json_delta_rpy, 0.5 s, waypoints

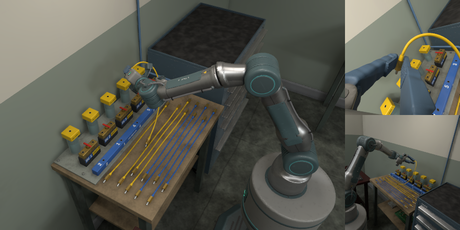R 764 11 290, 75 -61 -26, -55 -36 -75, 12. Base. Camera 175 866 1051, 30 -65 -70, -90 -44 3

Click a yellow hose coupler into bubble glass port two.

{"arm": {"position": {"x": 71.8, "y": 35.2, "z": -30.0}, "rotation": {"roll": -38.4, "pitch": 15.1, "yaw": 9.7}, "grip": 0.07}, "base": {"forward": 0.0, "left": 0.1, "turn_left": 0.0}}
